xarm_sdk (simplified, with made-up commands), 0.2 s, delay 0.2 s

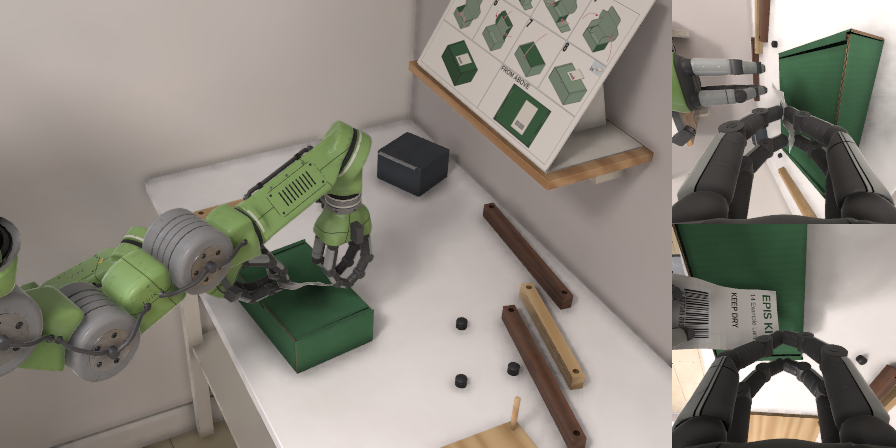R 669 -59 133, 0 0 -100, 100 -1 0, 0, tips 18 -6 145, 18 3 145, -18 3 144, -18 -6 144. L 565 -9 140, 87 -7 -49, -49 4 -87, 0, tips 18 5 147, 18 -8 147, -18 -2 145, -18 18 146. Base. Camera 26 -1073 1125, 43 68 -59, 85 -53 0
right.set_servo_cartesian([668.6, -59.1, 133.2, 179.9, -0.2, 89.5])
right.set_gripper_position(0)
right.move_thumb(18.3, -5.5, 144.5)
right.move_index(18.4, 3.5, 144.6)
right.move_middle(-18.4, 3.4, 144.4)
right.move_ring(-18.4, -5.6, 144.5)
left.set_servo_cartesian([564.9, -8.6, 140.2, -119.4, 0.2, -94.7])
left.set_gripper_position(0)
left.move_thumb(18.1, 5.1, 146.6)
left.move_index(18.4, -7.6, 147.1)
left.move_middle(-18.4, -1.7, 144.8)
left.move_ring(-18.4, 18.2, 145.7)
base.move(0.0, 0.0, 0.0)

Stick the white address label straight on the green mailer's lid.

right.set_servo_cartesian([669.4, -97.2, 142.8, 180.2, 0.0, 89.5])
right.move_thumb(18.3, 11.5, 134.5)
right.move_index(18.4, -22.5, 127.6)
right.move_middle(-18.4, -22.6, 127.4)
right.move_ring(-18.4, 21.4, 127.5)
left.set_servo_cartesian([581.0, -9.5, 152.1, -116.0, 0.1, -97.3])
left.move_thumb(18.2, -0.4, 144.1)
left.move_index(18.4, -0.7, 144.1)
left.move_middle(-18.4, -1.9, 145.1)
left.move_ring(-18.4, 18.3, 145.7)
base.move(0.1, 0.0, 0.0)
